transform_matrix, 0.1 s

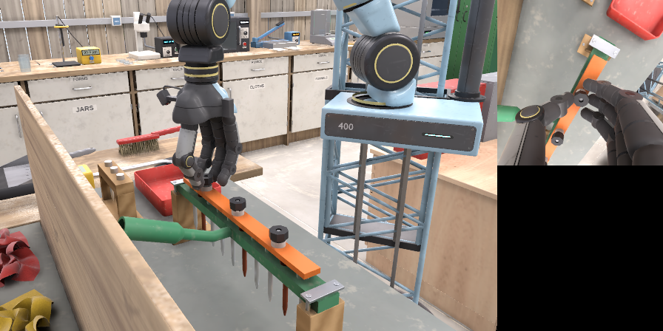R 531 -246 179, 0 -1 -100, -98 19 0, 22, tips 0 -22 176, 30 13 176, 0 24 178, -30 13 176. Camera 1210 144 495, -85 -38 -36, -40 92 -1
matrix: -0.193 -0.981 0.001 0.531 -0.981 0.193 -0.007 -0.246 0.007 -0.003 -1.000 0.179; gripper: 0.022; thumb: 0.000 -0.022 0.176; index: 0.030 0.013 0.176; middle: 0.000 0.024 0.178; ring: -0.030 0.013 0.176

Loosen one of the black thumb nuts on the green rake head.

matrix: -0.210 -0.978 -0.002 0.529 -0.978 0.210 0.001 -0.247 0.000 0.003 -1.000 0.178; gripper: 0.008; thumb: 0.000 -0.012 0.172; index: 0.030 0.014 0.176; middle: 0.000 0.015 0.176
